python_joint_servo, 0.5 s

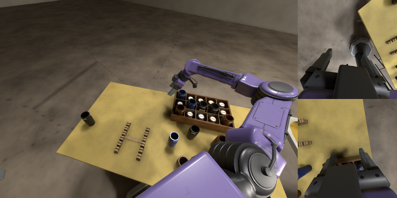R joints 115 81 55 92 -51 -70 -22, 531 -440 166, 29 29 -91, 71 -70 0, 72. L joints 170 89 29 123 -30 -133 84, 379 377 302, 0 0 -100, 0 -100 0, 94. Torso joints 769. Base. Head -29 49. Camera 119 -38 702, 58 -32 -75, -48 -87 0
right.servo_j([2.002, 1.409, 0.954, 1.609, -0.894, -1.221, -0.380])
right.gripper.move(0.072)
left.servo_j([2.960, 1.557, 0.508, 2.146, -0.515, -2.328, 1.466])
left.gripper.move(0.094)
torso.move(0.769)
base.move(0.000, 0.000, 0.000)
head.move(-0.506, 0.850)

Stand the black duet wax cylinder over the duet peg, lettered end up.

right.servo_j([1.960, 1.125, 0.956, 1.742, -1.046, -1.025, -0.028])
head.move(-0.505, 0.850)
